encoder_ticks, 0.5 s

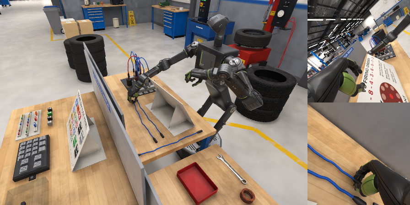R joints 59 21 -58 54 36 -55 35, 685 -185 852, 2 1 -100, 100 -3 2, 9, tips 15 33 124, 24 56 125, 6 58 125, -10 42 57, -22 41 51. L joints 52 61 -15 105 113 -78 -25, 443 245 1199, 16 -40 -90, -41 80 -43, 27, tips 15 -26 124, 24 -68 125, 6 -67 125, -10 -41 66, -22 -39 59. Torso joints 459. Base. Camera 1049 952 1708, -36 -72 -59, -90 44 0
2717,2282,1390,2666,2452,1428,2442,9,15,33,124,24,56,125,6,58,125,-10,42,57,-22,41,51,2642,2746,1877,3238,3333,1159,1765,27,15,-26,124,24,-68,125,6,-67,125,-10,-41,66,-22,-39,59,459,0,0,2048

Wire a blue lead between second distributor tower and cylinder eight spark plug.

2715,2277,1390,2654,2451,1438,2439,0,18,53,117,22,47,121,5,49,121,-10,43,56,-21,40,52,2642,2746,1877,3238,3333,1159,1764,27,15,-25,124,24,-69,125,6,-67,125,-10,-41,65,-21,-39,59,459,0,0,2048
